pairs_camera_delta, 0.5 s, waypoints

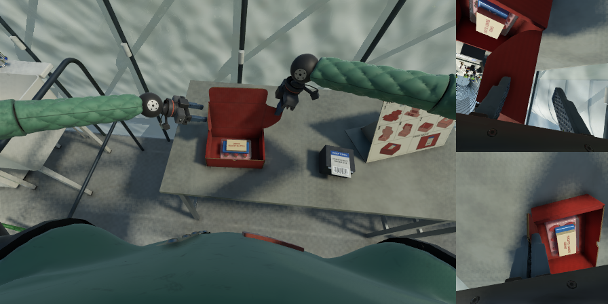R 203 -165 820, -21 49 85, -6 86 -51, 2. L -107 -162 834, 82 3 57, -31 -82 49, 60. Base. Head 3 60. Camera 831, 0 -50 -87

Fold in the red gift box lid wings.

R: position x=+0 y=+0 z=+0 rotation rx=+0.0 ry=-0.3 rz=-0.1 grip=-2 | L: position x=+49 y=-12 z=-2 rotation rx=-0.2 ry=+12.0 rz=+19.3 grip=+1 | base forward=+0 left=+0 turn_left=+0.0 | head pan=-1.0 tilt=-0.7
